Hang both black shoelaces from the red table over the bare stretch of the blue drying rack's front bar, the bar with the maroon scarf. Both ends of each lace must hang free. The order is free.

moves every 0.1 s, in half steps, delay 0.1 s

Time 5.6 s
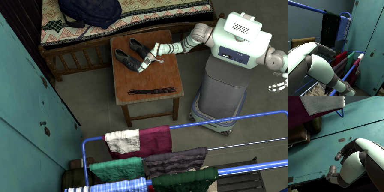C562 R466929526442580486461458418007t514525590i515553592m505536563e549940588 L636822436419549533545514588081t513510603i518411604m503411605e727862451

R563566514493466481500
R563570514495466482500
R563574514497466482500e540476549
R564578516500468483500e537480535
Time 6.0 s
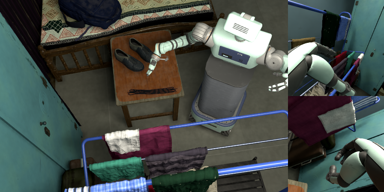C562 R479943528456586472475459412007t514525590i515553592m505536563e558936599 L636822436419549533545514588081t513510603i518411604m503411605e727862450

R565580513502470484500e532484526
R564582511505472485500e528488517
R563584512506472489500e525492510
R563584512507474491500e523496504
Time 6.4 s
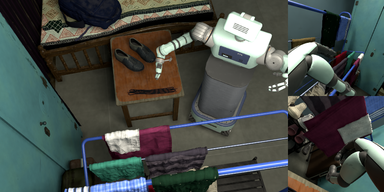C562 R496964531474590466493464407007t514525590i515553592m505536563e568932605 L636822436419549533545514588081t513510603i518411604m503411605e727862451

R560584511512476491500e517498504
R560584511515478494500e505490513
R556578511514482497500e505492509
R547568510512486498500e509502496
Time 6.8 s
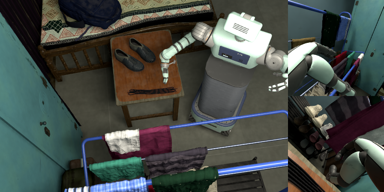C562 R508981533482594471506471404007t514525590i515553592m505536563e571932607 L636822436419549533545514588081t513510603i518411604m503411605e727862450

R537554507510488498500e502502499
R526536505507490497500e490494508
R512518504e487492510
R503504503502498499500e493496505
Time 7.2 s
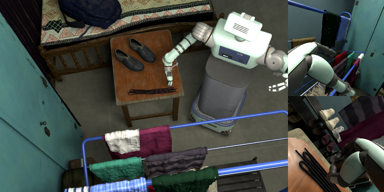C562 R515992535486596476513477403007t514525590i515553592m505536563e571931607 L636822436419549533545514588081t513510603i518411604m503411605e727862450

R501500502e497500503
hold
hold
hold
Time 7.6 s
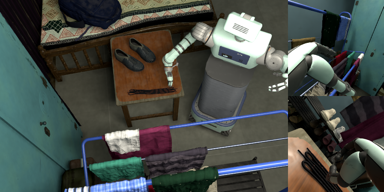C562 R516993535486596476513478403007t514525590i515553592m505536563e570931608 L636822436419549533545514588081t513510603i518411604m503411605e727862450

hold
R499494503 L500494506
hold
L500494504
hold
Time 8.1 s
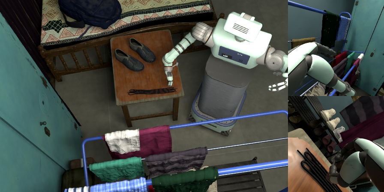C562 R515992535486596476513478403007t514525590i515553592m505536563e570930608 L636822436419549533545515588081t513510603i518411604m503411605e727862451

hold
R501514497
R502530495
R502540493500498500500 L501498502
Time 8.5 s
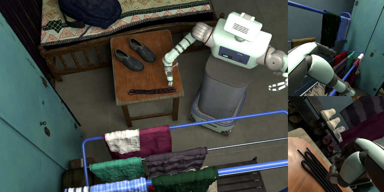C562 R516995534486596476513478403007t514525590i515553592m505536563e570932606 L636821436419549533545515588081t513510603i518411604m503411605e727862451

R502546493
R502538495
R501526497
R501520502
